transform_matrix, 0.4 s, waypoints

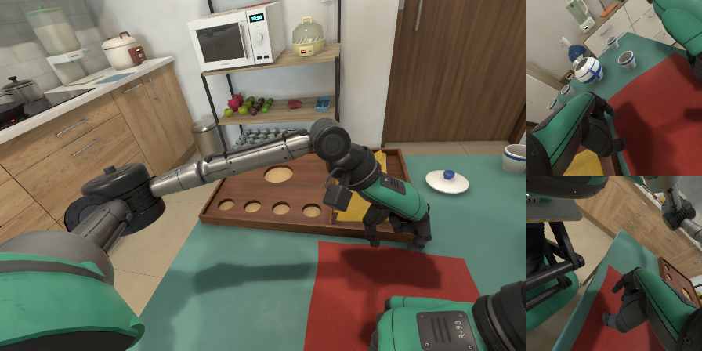R 314 32 47, -3 0 -100, -35 94 1, 26, tips 15 19 124, 15 75 125, 6 44 74, -10 40 66, -22 39 60. L 502 97 50, -2 -2 -100, -36 93 -2, 26, tips 15 -19 124, 15 -75 126, 6 -44 74, -10 -40 66, -22 -39 60. Base. Head 39 24. Camera 193 58 425, 57 58 -59, 61 -77 -17
right matrix: -0.936 -0.351 -0.028 0.314 -0.351 0.937 -0.003 0.032 0.027 0.007 -1.000 0.047; gripper: 0.026; thumb: 0.015 0.019 0.124; index: 0.015 0.075 0.125; middle: 0.006 0.044 0.074; ring: -0.010 0.040 0.066; little: -0.022 0.039 0.060
left matrix: -0.934 -0.357 -0.020 0.502 -0.356 0.934 -0.024 0.097 0.028 -0.016 -0.999 0.050; gripper: 0.026; thumb: 0.015 -0.019 0.124; index: 0.015 -0.075 0.126; middle: 0.006 -0.044 0.074; ring: -0.010 -0.040 0.066; little: -0.022 -0.039 0.060
base: 0.000 0.000 0.000
head: 0.686 0.423

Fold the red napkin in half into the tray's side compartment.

right matrix: -0.936 -0.351 -0.021 0.317 -0.351 0.936 -0.013 0.034 0.024 -0.005 -1.000 0.022; gripper: 0.025; thumb: 0.015 0.019 0.125; little: -0.021 0.039 0.060
left matrix: -0.934 -0.357 -0.026 0.504 -0.357 0.934 -0.018 0.103 0.031 -0.007 -1.000 0.024; gripper: 0.025; thumb: 0.015 -0.019 0.125; index: 0.015 -0.074 0.125; little: -0.022 -0.039 0.059
